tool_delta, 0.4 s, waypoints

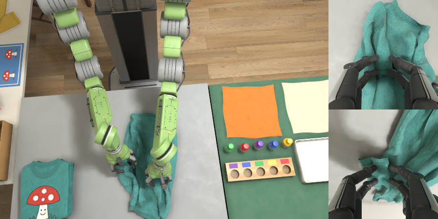R -165 1145 128, 16 93 -32, 92 -2 40, 26, tips 18 -21 147, 18 21 147, -18 22 147, -18 -21 147. L -28 1149 65, -11 93 -35, -98 -16 -12, 22, tips 19 19 147, 18 -19 146, -18 -19 147, -18 19 147. Base. Camera 1179, 0 95 32, 100 0 0

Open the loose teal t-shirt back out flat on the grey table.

R500500500500500500498t500503500i500498500m500498500r500503500 L500499501500500500499t500498500i500501500m500500501r500498500 B500500500
